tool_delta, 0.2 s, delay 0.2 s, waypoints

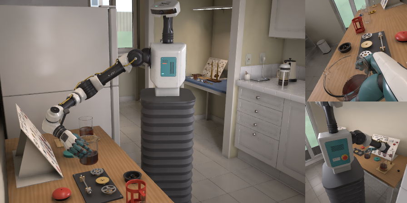R -315 603 1388, 78 58 24, 30 0 -95, 89, tips 14 -7 124, 20 101 126, 4 95 126, -13 93 121, -28 95 107. Base. Camera 686, 0 26 97, 100 -1 0

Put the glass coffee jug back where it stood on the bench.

R500500501499500501507t499490496i500511494m500512497r500511499l500511494 B500500500
